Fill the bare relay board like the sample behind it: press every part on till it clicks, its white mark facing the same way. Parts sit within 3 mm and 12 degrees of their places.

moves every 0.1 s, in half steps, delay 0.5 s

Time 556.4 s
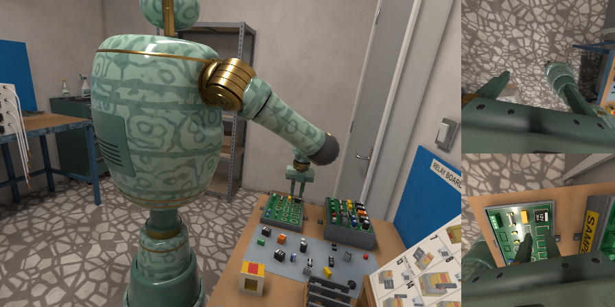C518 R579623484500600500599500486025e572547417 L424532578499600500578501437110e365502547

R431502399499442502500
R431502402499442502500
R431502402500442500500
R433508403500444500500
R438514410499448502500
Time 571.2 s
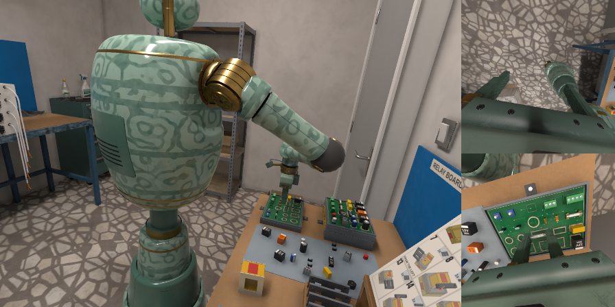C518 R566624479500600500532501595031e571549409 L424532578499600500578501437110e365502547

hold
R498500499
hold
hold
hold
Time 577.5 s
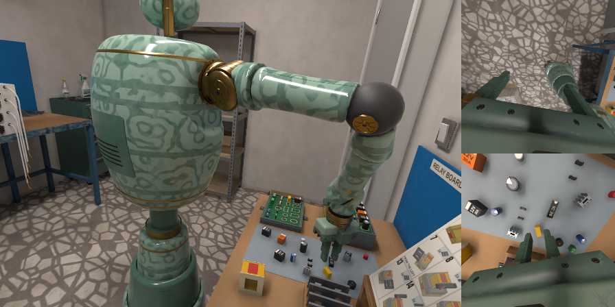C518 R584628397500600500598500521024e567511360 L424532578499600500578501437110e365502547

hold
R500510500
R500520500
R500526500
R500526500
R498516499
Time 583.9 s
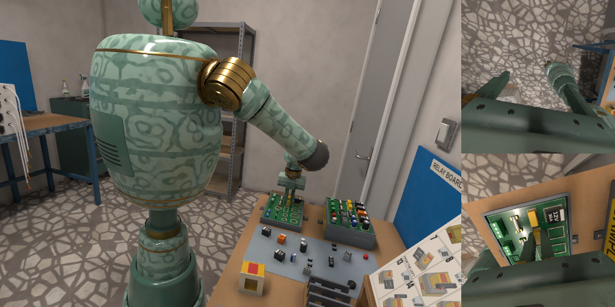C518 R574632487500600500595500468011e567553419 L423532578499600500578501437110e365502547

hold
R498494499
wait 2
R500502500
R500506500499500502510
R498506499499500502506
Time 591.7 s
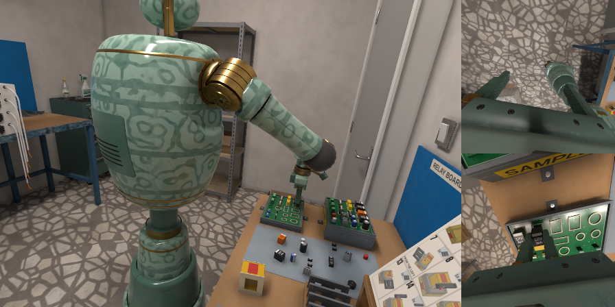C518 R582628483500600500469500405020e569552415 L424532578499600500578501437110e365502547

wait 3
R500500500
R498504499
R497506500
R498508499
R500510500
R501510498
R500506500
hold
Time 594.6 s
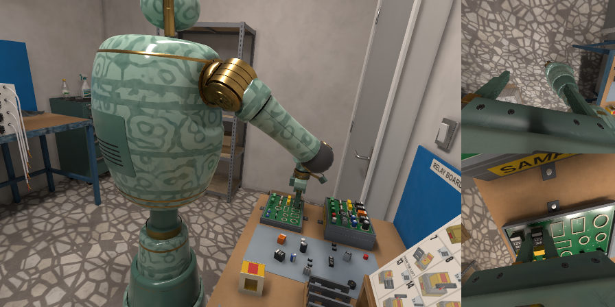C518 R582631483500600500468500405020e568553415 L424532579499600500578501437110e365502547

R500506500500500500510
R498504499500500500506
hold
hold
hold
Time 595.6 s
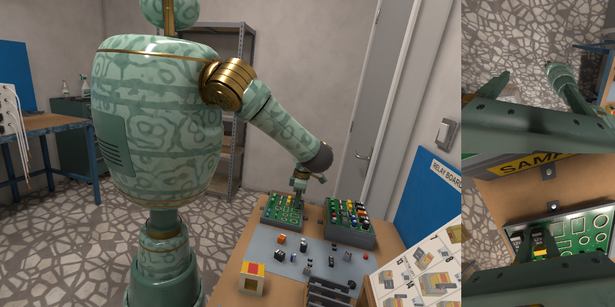C518 R582631483500600500468500405026e568553415 L424532578499600500578501437110e365502547

R500450480500492500500
R501470456499480502500
R502488418499466504500
R504496390501454506500
R503498374500446510500
R503498371499444514500
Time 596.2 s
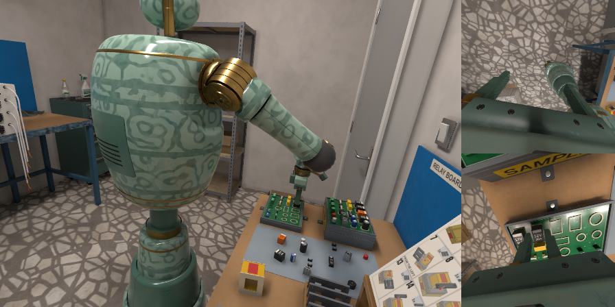C518 R582626483500600500468500405026e569551414 L424532578499600500578501437110e365502547

R507498372497446518500
R513498371495446519500
R521498370494446518500
R528498368493446515500
R534496367492444514500
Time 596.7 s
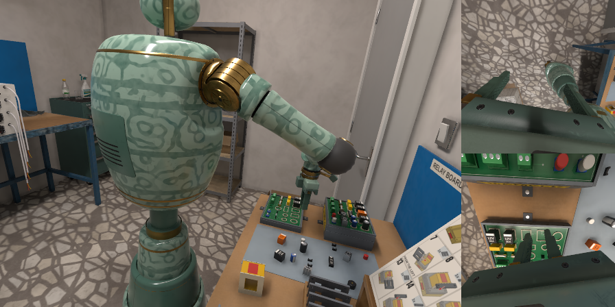C518 R583622461497600500500500400026e573544393 L424532578499600500578501437110e365502547

R539496366489444514500
R548496368486444512500
R555498371486446512500
R561506373486446509500
R563516382487450507500
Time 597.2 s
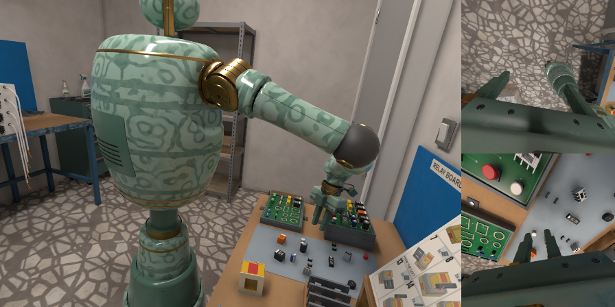C518 R587622428484598492547501412026e572531374 L424532578499600500578501437110e365502547

R551528410489462504500
R534538445493476502500
R515540477494486501500
R505532494
R502518501
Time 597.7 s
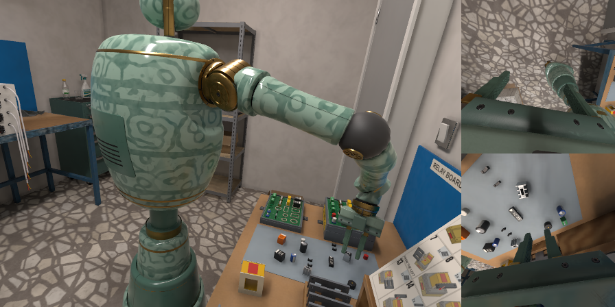C518 R600622394481594473583501445026e570525368 L424532578499600500578501437110e365502547

hold
R499502502
hold
hold
hold
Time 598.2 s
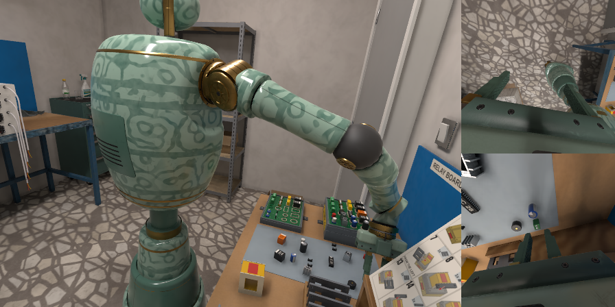C518 R608630380485592464593501463026e570532371 L424532578499600500578501437110e365502547

R499510502
R499522502
R499530502
R500528500
R500518500
hold
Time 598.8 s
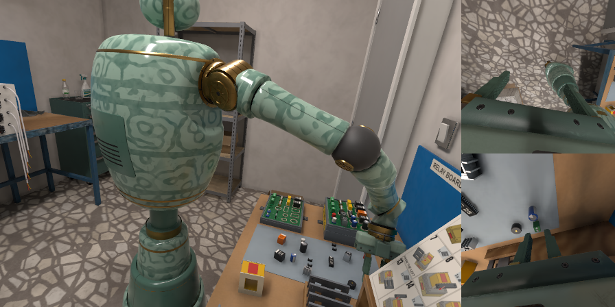C518 R608631380485592464593500463026e570533371 L424532578499600500578501437110e365502547

R501500498
R501500498501502498474
R500500500
R498498499500500500500
hold
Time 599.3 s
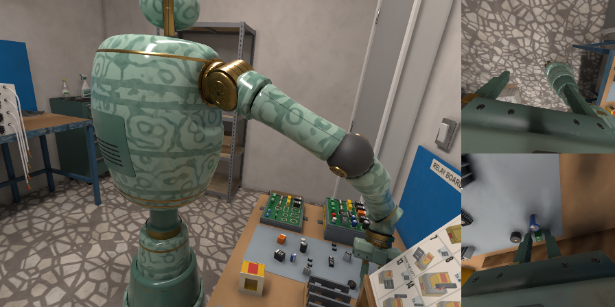C518 R608638381485592464593500463026e569538374 L424532578499600500578501437110e365502547

hold
R500500500
hold
hold
hold
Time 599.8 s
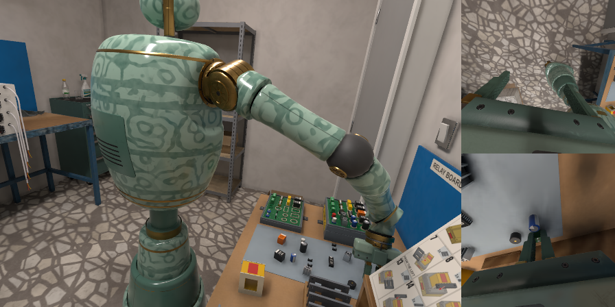C518 R608638380485592464593500462012e569538374 L424532578499600500578501437110e365502547

R500462500
R497432500
R490440507
R479474517
R469494534
R458500546
R451502551
R452502549
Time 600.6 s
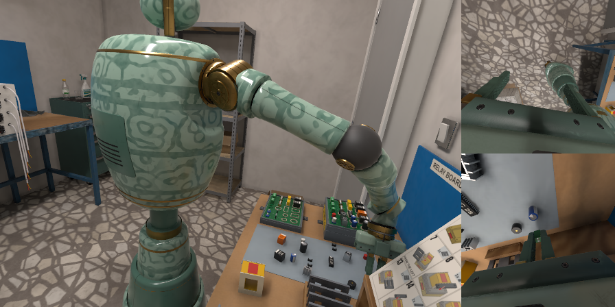C518 R608629381486592464593499463012e570532370 L424532578499600500578501437110e365502547

R464502538
R477506523
R490530510
R498552503e500534523
R500548500
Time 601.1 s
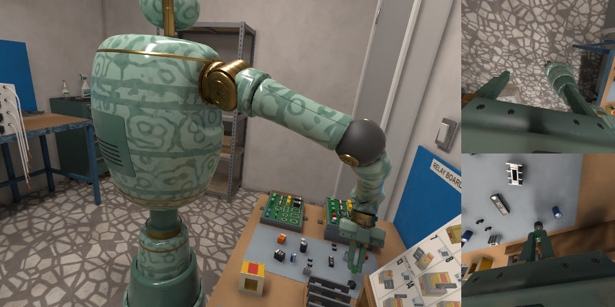C518 R598628391486592464593500462012e570529369 L424532578499600500578501437110e365502547

R502526501
R500510500
R500504500500500500513
hold
hold
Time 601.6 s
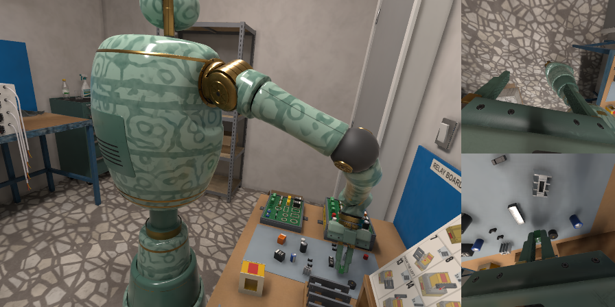C518 R594635395485592464593500462012e570534372 L424532578499600500578501437110e365502547

hold
R500498497501500498500
R500492497507500498500
R500486500514500495500
R500484503524500491500
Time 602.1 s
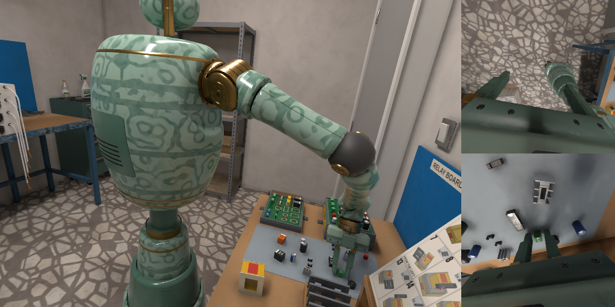C518 R594638395485592464593500462025e570536374 L424532578499600500578501437110e365502547

R500484500534500485500
R500484500537500485500
R500484503535500487500
R500488503528500489500
R502492501518500493500
R500496500508500496500
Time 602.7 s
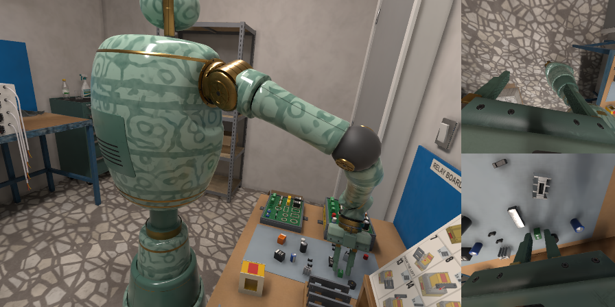C518 R594635395489596473593500462025e569531369 L424532578499600500578501437110e365502547

hold
hold
hold
hold
R498510499500498500500
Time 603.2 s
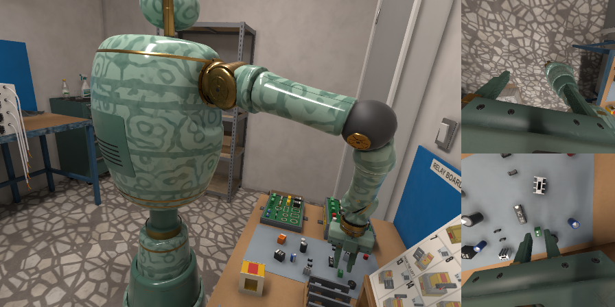C518 R594632396499600499593500462025e568518362 L424532578499600500578501437110e365502547

R497520498500496500500
R497526498
R497524500
R500516500
hold
hold
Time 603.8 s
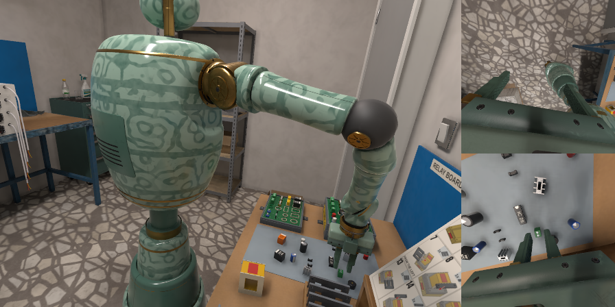C518 R594634395500600500593500463025e568518362 L424532578499600500578501437110e365502547

R500498500500500500475
hold
hold
hold
hold
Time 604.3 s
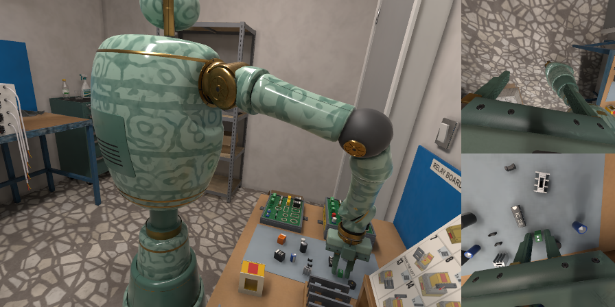C518 R594638395500600500593500464025e568523363 L424532578499600500578501437110e365502547

R500500500
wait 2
R500460500
R498422503
R490418520
R477440540
R462468576500498503500
R450486605
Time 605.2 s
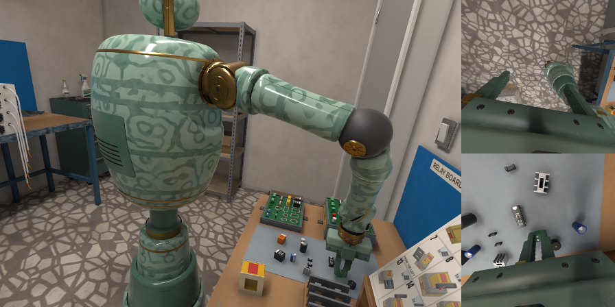C518 R594637396500600500593500464012e568523363 L424532578499600500578501437110e365502547

R443496620
R442498622500498500500
R441500624
R441500624
R443502620500498500500
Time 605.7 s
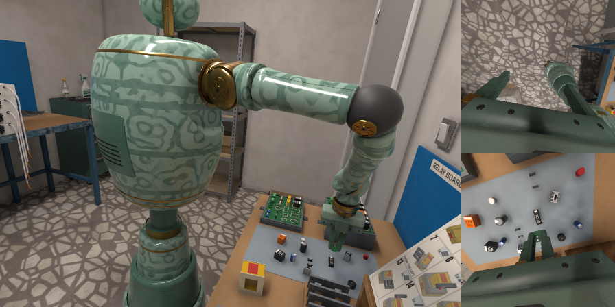C518 R588622407500600500593500465012e568512361 L424532578499600500578501437110e365502547

R443502620
R442500622500498500500
R442500622501498498500
R443506618
R447514608500498500500
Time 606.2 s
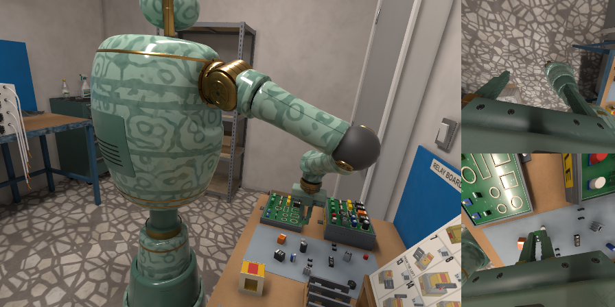C518 R573621439500600500594500466012e570533371 L424532578499600500578501437110e365502547

R460522582
R476526552
R490528523
R498526506
R498516499
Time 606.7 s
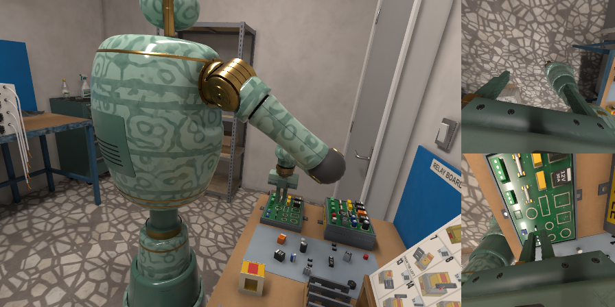C518 R559622470500600500594500467012e568553396 L424532578499600500578501437110e365502547

R498506499
hold
hold
hold
hold
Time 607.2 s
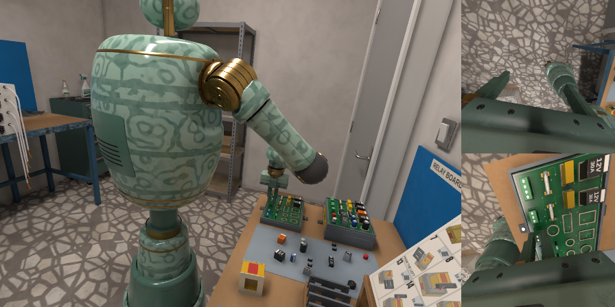C518 R554629480500600500595500468012e564559409 L424532578499600500578501437110e365502547

hold
R501502498
R501504498
R500506497
R498506499
R500510500
R500510500
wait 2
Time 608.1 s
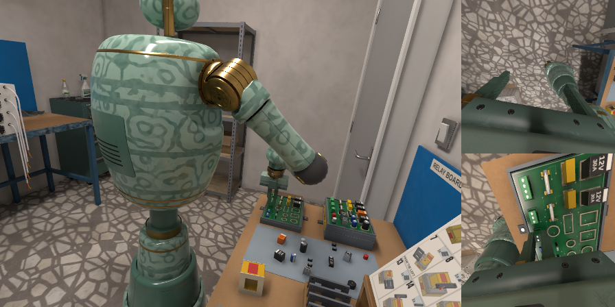C518 R554630480500600500595500468012e563560409 L424532578499600500578501437110e365502547

R501510498
R501516498
R501522498
R500526497500500500500
R500526497
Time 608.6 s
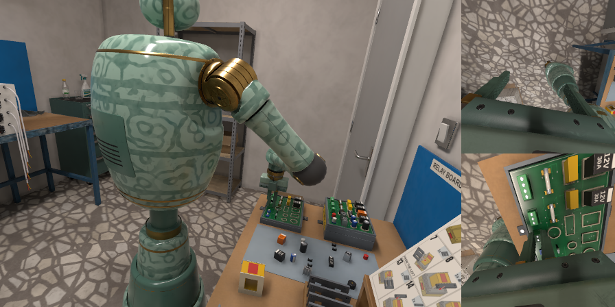C518 R554632480500600500595500468012e563561409 L424532578499600500578501437110e365502547

hold
hold
hold
hold
R500508497
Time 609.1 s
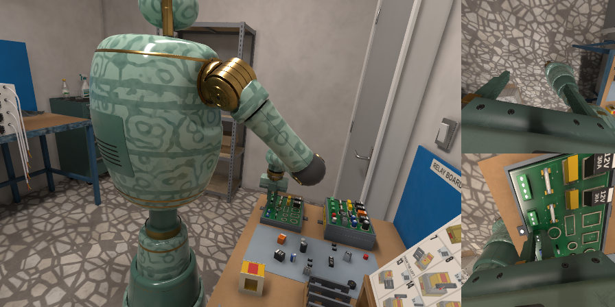C518 R554632480500600501595500468012e562561409 L423532578499600500578501437110e365502547

R500494497
R498492499
R500492500
hold
R500496500
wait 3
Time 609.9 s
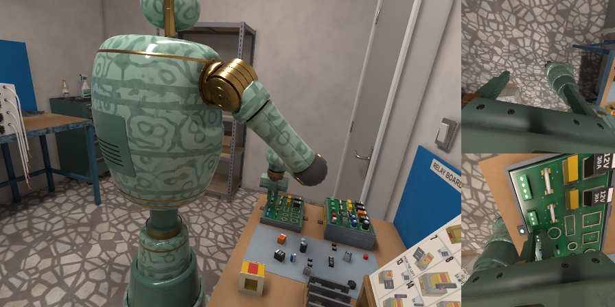C518 R554632480500600500595500468012e563561409 L424532579499600500578501437110e365502547

R500502500
R500506500501500498510
R498506499501500498506
hold
hold
hold
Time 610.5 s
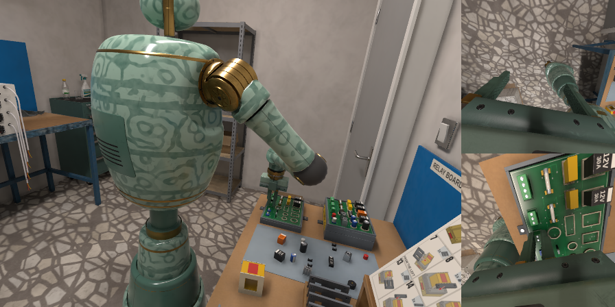C518 R554631480499600500595501468012e563560409 L424532578499600500578501437110e365502547

hold
hold
hold
R501474498
R502450497
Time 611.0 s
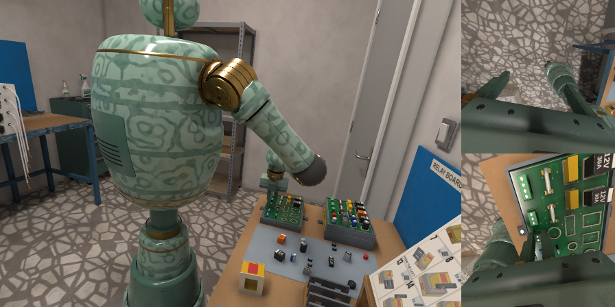C518 R554632480500600501595500468018e562561409 L424532578499600500578501437110e365502547

R509452482
R518470461499502502516
R534486425499506502500
R549496396500508500500
R554500383500508500500
R554500380500508500500
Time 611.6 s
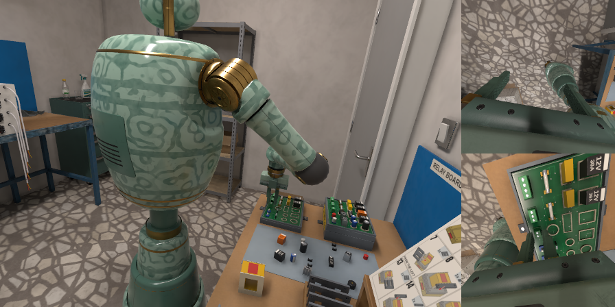C518 R554627480500600501595500468018e564559408 L424532578499600500578501437110e365502547

R554500383500510500500
R554500383500510500500
R555498381500508500500
R555498381499508502500
R557498382499510502500
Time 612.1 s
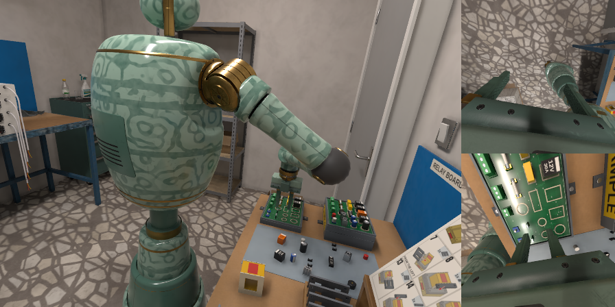C518 R564623460500600501593500463034e569549389 L424532578499600500578501437110e365502547

R556500384498510499500
R554500383498508499500
R554502383500508500500
R556508384500510500500
R551516393500508500500
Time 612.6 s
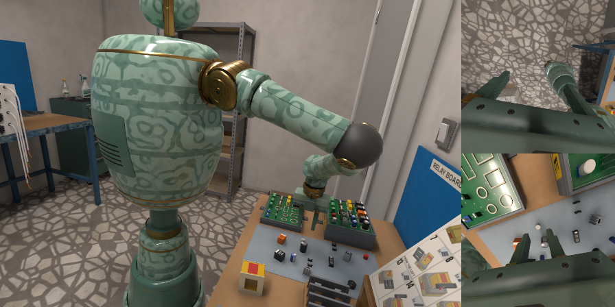C518 R578624429500600501590501456034e569529368 L424532578499600500578501437110e365502547

R539528419500506500500
R524536448
R508536476
R500530493
R500518500
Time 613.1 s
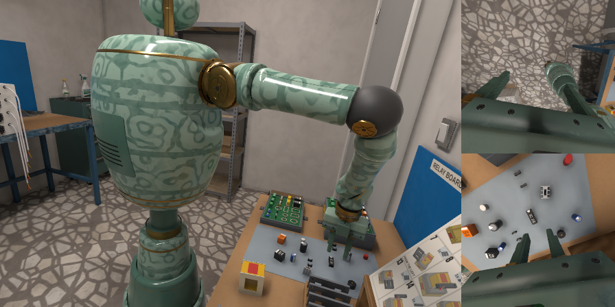C518 R593625398500600500586501448034e568512361 L424532578499600500578501437110e365502547

hold
hold
hold
hold
R500508500
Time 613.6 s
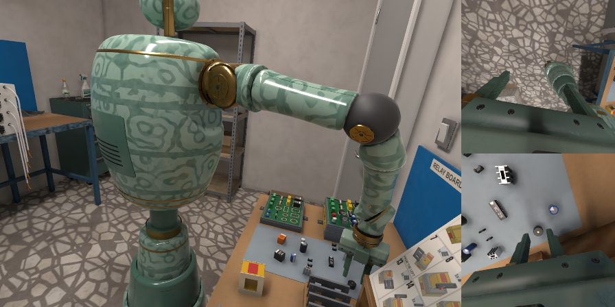C518 R598633386499600501584501446034e568516361 L424532578499600500578501437110e365502547

R500516500
R500522500
R500520500
R500512500
R500504500
hold
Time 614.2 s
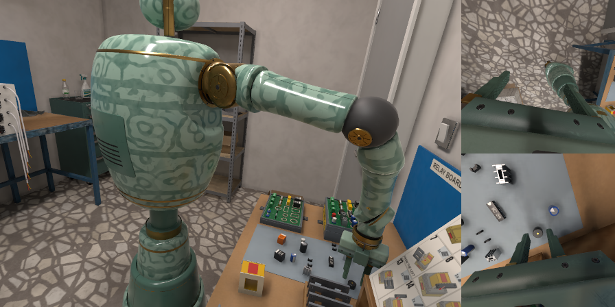C518 R598634386499600500584501446034e568518361 L424532578499600500578501437110e365502547

hold
R500500500498502499466
hold
R500500500500500500500
hold
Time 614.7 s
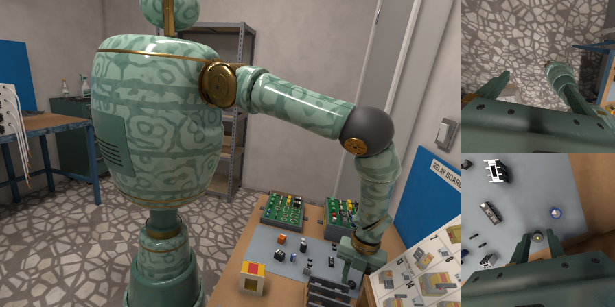C518 R598638386499600500584501446034e567522362 L424532578499600500578501437110e365502547

hold
hold
R498460499
R498424503
R491422518500498500500
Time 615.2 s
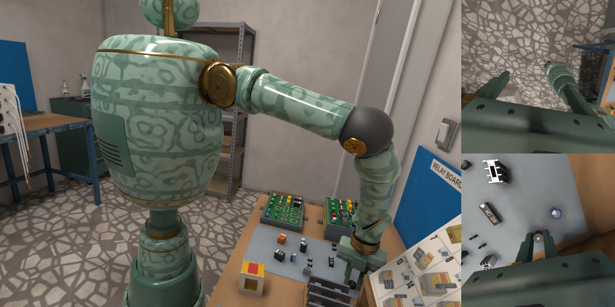C518 R599638386500600500584500446020e567522362 L424532578499600500578501437110e365502547

R481446538500496500500
R471472571502494501500
R460488598502492501500
R452498612500492500500
R453500615500492500500
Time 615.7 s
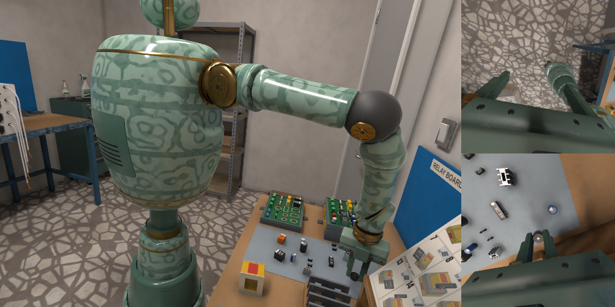C518 R598629386500600500584500446020e568514361 L424532578499600500578501437110e365502547

R454500613500490500500
R454500613500490500500
R454500613500490500500e508576546
R454500613502490501500
R453500615502490501500
